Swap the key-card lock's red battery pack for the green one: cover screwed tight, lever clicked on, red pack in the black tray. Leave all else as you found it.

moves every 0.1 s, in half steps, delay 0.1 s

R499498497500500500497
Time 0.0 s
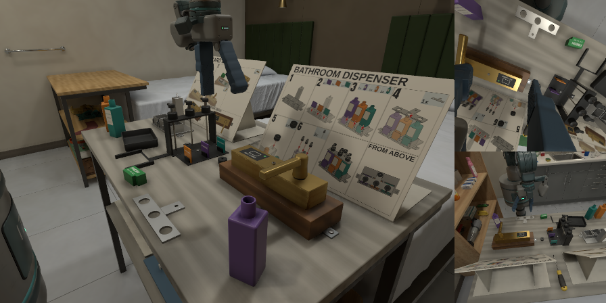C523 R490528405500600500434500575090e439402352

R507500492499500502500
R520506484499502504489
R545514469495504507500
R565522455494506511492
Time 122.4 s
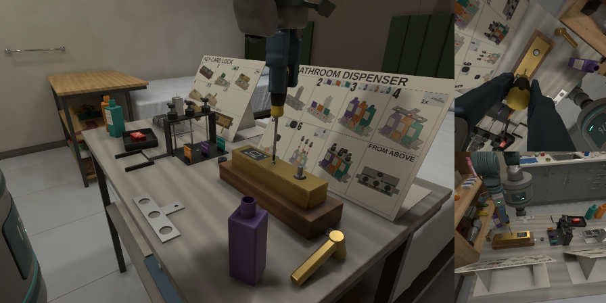C523 R525523384500600500438500422030e455408343

R494504500500514500500
R491502501502532501500
R489500502502552501500
R485500505502570501500
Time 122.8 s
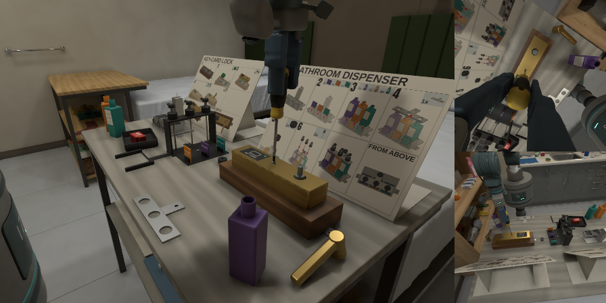C523 R524524384500600499430500428030e455408343

R481500510500594500500
R480500514502614501500
R483500517502626501500
R489500519502628501500
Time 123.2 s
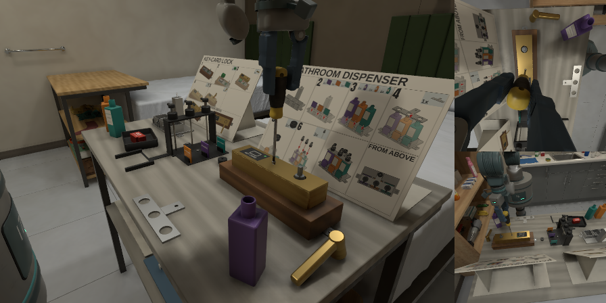C523 R521524385501600499402501481030e453407344

R493500521502628501500
R496500522503628499500
R503500520503628499500
R508498520504628499500
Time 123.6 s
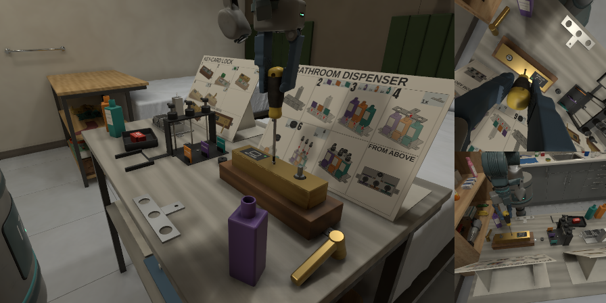C523 R520524390501600498423502564030e453408346

R512498515504628499500
R514498514503626499500
R516498508503626499500
R520498505501628498500
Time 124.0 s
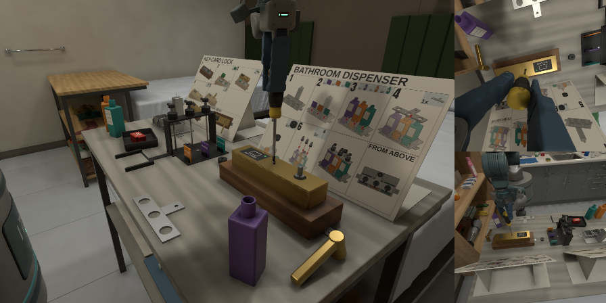C523 R523524393500600499501501600030e455410348

R520498498501628496500
R518498496501628498500
R517498489501628498500
R514498486501628498500
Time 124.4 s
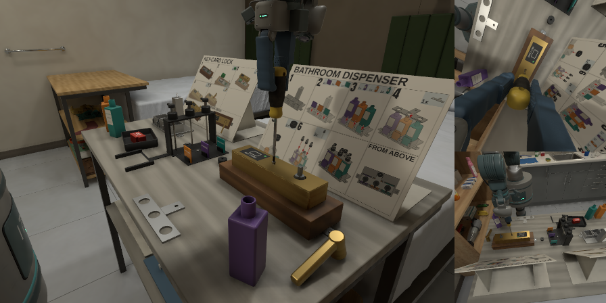C523 R527524393499600499578501563030e458413348

R510498482499628497500
R506498483499628497500
R500498481499628497500
R496498482501620498500
